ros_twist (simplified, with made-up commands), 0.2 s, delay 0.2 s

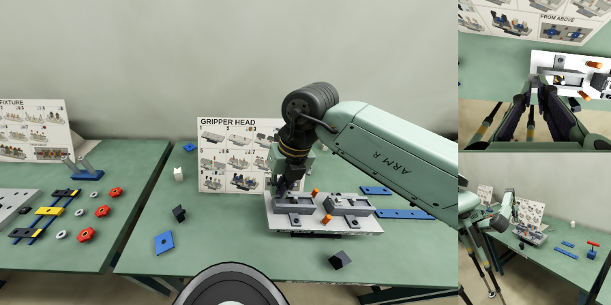R 500 -127 181, 3 1 -100, 9 -100 0, 11. Base. Head 1 41. Camera 240 2 538, 76 2 -65, 2 -100 0

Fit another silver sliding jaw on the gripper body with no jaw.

twist: {linear: {x: -0.001, y: -0.019, z: 0.001}, angular: {x: 0.03, y: 0.00, z: -0.09}}
gripper: {position: 0.000}
cmd_vel: {linear: {x: 0.000, y: 0.000}, angular: {z: 0.00}}
head: {pan: 0.00, tilt: 0.00}
